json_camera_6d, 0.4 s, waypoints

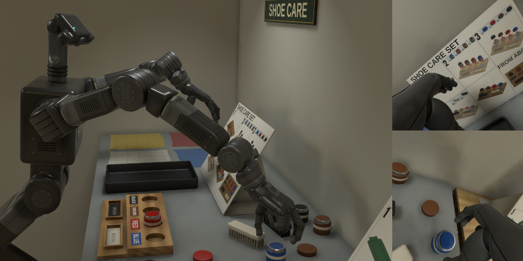R 196 253 1112, 0 97 26, 93 10 -35, 68, tips 15 5 124, 24 88 126, 6 89 125, -10 40 66, -22 39 60. L 12 -32 1576, -1 97 26, -99 3 -14, 96, tips 15 12 123, 21 -106 124, 4 -106 125, -13 -107 122, -28 -104 102. Base. Camera 602, 0 -97 -25
{"right": {"position": [0.196, 0.253, 1.112], "rotation": [0.361, -0.244, 0.900, 0.933, 0.097, -0.348], "gripper": 0.068, "thumb": [0.015, 0.005, 0.124], "index": [0.024, 0.088, 0.126], "middle": [0.006, 0.089, 0.125], "ring": [-0.010, 0.040, 0.066], "little": [-0.022, 0.039, 0.060]}, "left": {"position": [0.012, -0.032, 1.576], "rotation": [0.140, 0.254, -0.957, -0.990, 0.031, -0.137], "gripper": 0.096, "thumb": [0.015, 0.012, 0.123], "index": [0.021, -0.106, 0.124], "middle": [0.004, -0.106, 0.125], "ring": [-0.013, -0.107, 0.122], "little": [-0.028, -0.104, 0.102]}, "base": [0.000, 0.000, 0.000]}

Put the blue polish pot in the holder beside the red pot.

{"right": {"position": [0.197, 0.296, 1.127], "rotation": [0.205, -0.243, 0.948, 0.979, 0.052, -0.199], "gripper": 0.068, "thumb": [0.015, 0.005, 0.124], "index": [0.024, 0.088, 0.125], "middle": [0.006, 0.089, 0.125], "ring": [-0.010, 0.040, 0.066], "little": [-0.021, 0.039, 0.060]}, "left": {"position": [0.012, -0.032, 1.576], "rotation": [0.141, 0.254, -0.957, -0.990, 0.031, -0.137], "gripper": 0.096, "thumb": [0.015, 0.012, 0.123], "index": [0.021, -0.106, 0.124], "middle": [0.004, -0.106, 0.125], "ring": [-0.013, -0.107, 0.122], "little": [-0.028, -0.104, 0.102]}, "base": [0.000, 0.000, 0.000]}
